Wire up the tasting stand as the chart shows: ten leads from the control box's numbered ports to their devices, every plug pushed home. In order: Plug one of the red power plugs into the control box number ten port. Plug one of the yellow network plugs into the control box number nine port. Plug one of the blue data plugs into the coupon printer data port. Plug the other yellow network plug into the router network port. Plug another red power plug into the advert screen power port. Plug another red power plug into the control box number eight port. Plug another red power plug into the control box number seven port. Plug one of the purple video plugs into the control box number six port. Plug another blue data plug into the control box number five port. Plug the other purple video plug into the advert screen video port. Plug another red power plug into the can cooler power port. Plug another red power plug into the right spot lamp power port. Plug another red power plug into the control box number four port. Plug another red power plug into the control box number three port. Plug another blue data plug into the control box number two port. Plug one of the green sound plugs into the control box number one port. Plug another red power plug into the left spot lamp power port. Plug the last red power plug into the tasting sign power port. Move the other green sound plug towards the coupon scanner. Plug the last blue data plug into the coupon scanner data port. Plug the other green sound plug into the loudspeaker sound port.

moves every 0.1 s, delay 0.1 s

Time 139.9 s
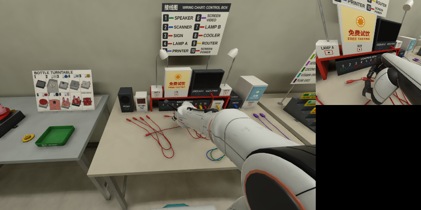C537 R532633407474585545569483571000t525551655i526578656m509564589r486560580l469560572e536534262 E497537

R539504522501525498500
R538507520501525498500
R537510519501525497500
R535513517501525497500
R531516518501525497500
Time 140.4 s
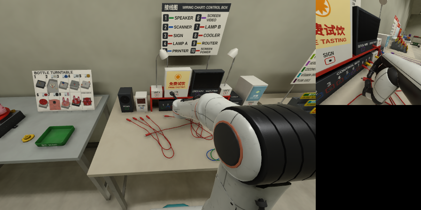C537 R554636419498585553592481533000t525551655i526578656m509564589r486560580l469560572e535536281 E497537

R525518521502524497500
R514518525503520497500
R504515526503515497500
R500508516502508498500
R500503505
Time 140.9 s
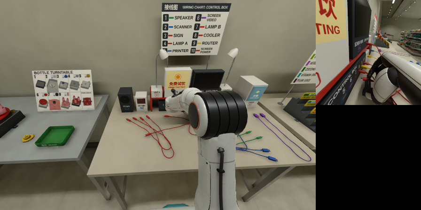C537 R564644430519583553597478500000t525551655i526578656m509564589r486560580l469560572e531545306 E497537

hold
hold
R500500504501500500500t501509496i502491496
R500499509t501513494i502488494
R501499508i502487493r499501499
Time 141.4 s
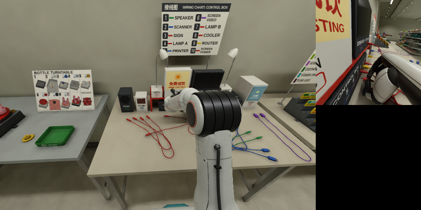C537 R564644432521582554597477497000t525551655i526578657m509564589r486560580l469560572e530547309 E497537

R501499505t500510495i502490495
R500499503501500500500t500509496i502491496m500500499
R500499504t500507497i501494497
R500499504
R500499504i501493496
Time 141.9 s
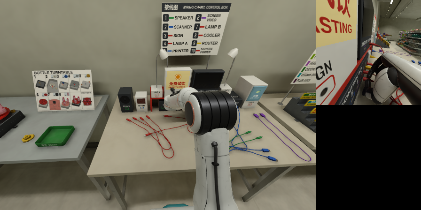C537 R564644436521581554597477497000t525552655i526578657m509564588r485561579l469560572e530549312 E497537

Rt501509496i502491495m500500501
Rt502510495i502490494
Rt502511495i502489494
Rt502513494i502488493
Rt502516492i503484491
R500498503500499500500t504523488i505479486
R499497505500498500500t504524487i505478485
R499496507i505477485
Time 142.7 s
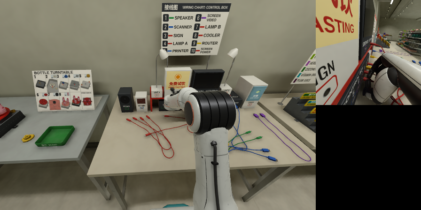C537 R564645437521581554597477497000t524552655i526578657m509564589r485561579l469560572e530549313 E497537

R499495509501498500500
R498496511
R498496511
R499497508
hold
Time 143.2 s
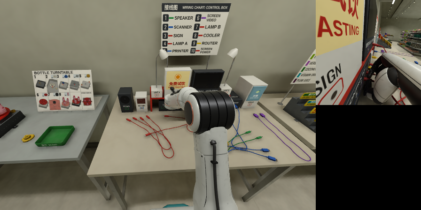C537 R563644440520581555597477499000t522553654i526578657m509564589r485561579l469560572e530550314 E497537

R499497507
hold
R499497506t505518491i504482489
R499498503t502506498i501493497
R500500499t500499500i500501500
R500500498t500498500
Rt500497500i500502500
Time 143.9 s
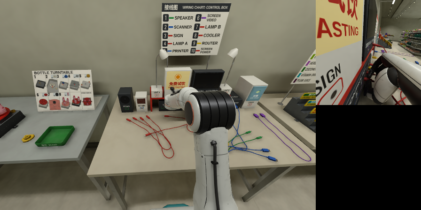C537 R563644439520581555597477499000t521552655i526579658m509564589r485561579l469560572e530549313 E497537

Rt500497500i500502500
Rt501495500i499507500m500499502r500499502l500499502
Rt502494500i499511499m500499508l500500504
Rt502496500i499508499m500497511r500497508l500498505
Rt502498500i500502499m499498510r500498506l501497508
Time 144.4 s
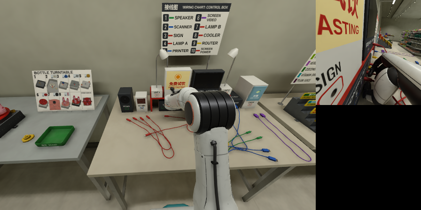C537 R563644439520581555597477500009t522545654i525589657m509563595r486560582l468559575e530549313 E497537

Rm499500507
Rm500501505r500500503l501500503
Rr500500503l501500502
Rm500500502r500500503l501500502
R500498499r500500503
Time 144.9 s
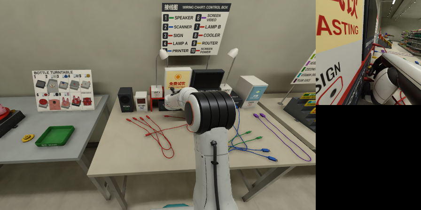C537 R563644439520581555597477500010t524544654i525589656m509562605r486558590l469556582e530549313 E497537

Rr500500503l501499501
Rr500500503l501499501
hold
Rr500500501
R500496496t500494500i499506500
R500490491t500493500i499507500
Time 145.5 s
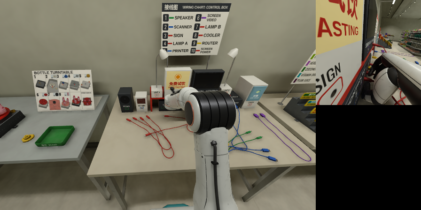C537 R563644439520581555597477500010t524544654i525589656m509562605r486557594l470555585e530549313 E497537

R501486485500500504500
R504487481499498510500t500497500
R506487479498496514500
R506487478498496516500
R508485476499497513500
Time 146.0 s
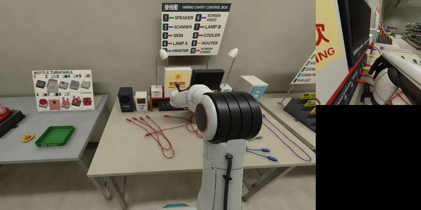C537 R564638430505584554600492503021t524537654i524596656m509562605r486557594l470555585e533543302 E497537

R513481472500499506500
R522483466499502501500
R532490461498503500500
R540497458497504500500
R542501458497504500500
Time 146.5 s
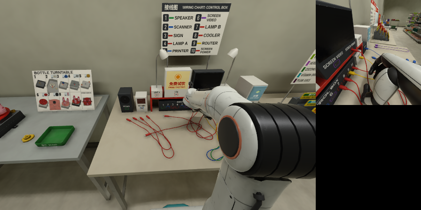C537 R576632412499585553600500502021t524537654i524596656m509562605r486557594l470555585e537536283 E497537

R544502461497505500500
R549502466497507500500
R553502473497508500500
R555501482498508499500
R558501489498508499500
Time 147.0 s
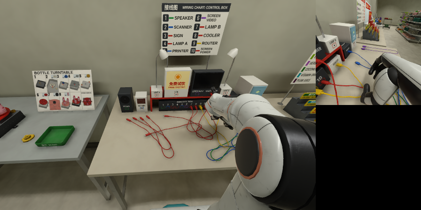C537 R602633394503587549600501492021t524537654i524596656m509562605r486557594l470555585e539535273 E497537

R560501495499507498500
R561502498499507498500
R560502500499507498500
R560502503500506498500
R559502507501504497500
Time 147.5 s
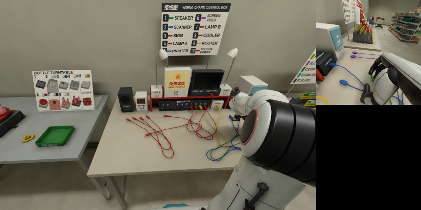C537 R634634392509588547598500480021t524537654i524596656m509562605r486557594l470555585e547537283 E497537

R556503515501503496500
R554504524501501496500
R549506533502499496500
R545506539503498495500
R541509542503497495500
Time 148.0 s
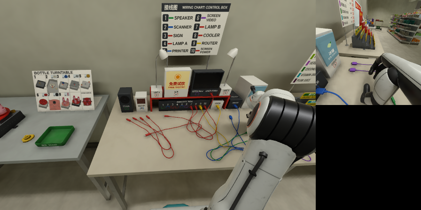C537 R663637404512587548598497480021t524537654i524596656m509562605r486557594l470555585e562546298 E497537

R538513541503497495500
R531519535502498496500
R521524524501498497500
R510520513
R503510505
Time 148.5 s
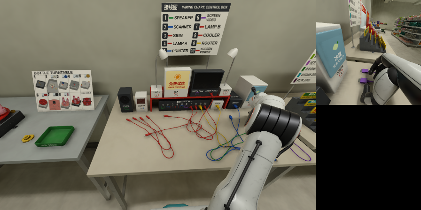C537 R679645421513586549599493485021t524537654i524596656m509562605r486557594l470555585e576562314 E497537

hold
R499498501
hold
hold
hold
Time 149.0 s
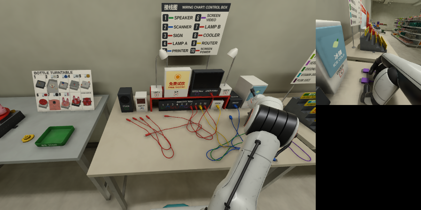C537 R680648423514585550599492485021t524537654i524596656m509562605r486557594l470555585e578564315 E497537

hold
R497499499
hold
hold
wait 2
R500499501500500501500
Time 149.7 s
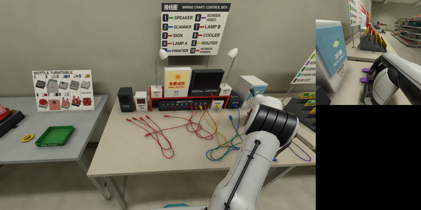C537 R680648423515585550599492485021t524537654i524596656m509562605r486557594l470555585e577564315 E497537

R501500502500500502500
R502501502500500503500
R501501502500500503500
R501501502501500503500
R501501501501500503500
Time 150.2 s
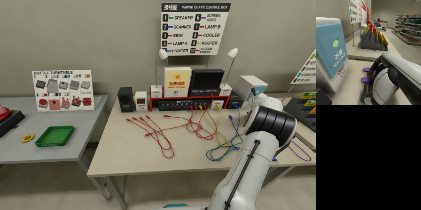C537 R681649424511586550599497485021t524537654i524596656m509562605r486557594l470555585e579566317 E497537

R500501500
R498500499
R496501499
R496501500
R496500500
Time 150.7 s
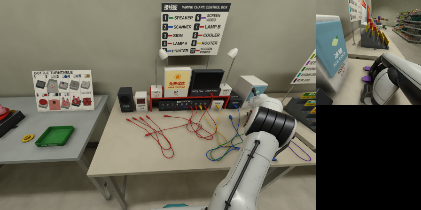C537 R680651425509586551599499485021t524537654i524596656m509562605r486557594l470555585e580567317 E497537

R495500499
R494500499
R494500500
R495500500
R495500499
